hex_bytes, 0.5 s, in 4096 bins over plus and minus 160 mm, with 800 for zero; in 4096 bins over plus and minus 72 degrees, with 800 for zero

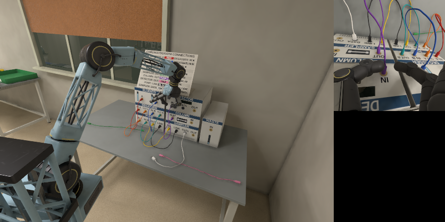R 34 493 1065, -12 96 25, -94 -19 27, 19, tips 0 -22 157, 30 125 157, 0 20 160, -30 124 157. Base. Camera 774, 2 45 89, 100 -4 0

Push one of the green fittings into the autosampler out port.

CA3AE1684800800800E1F800800800800800800800800800800800800800800800
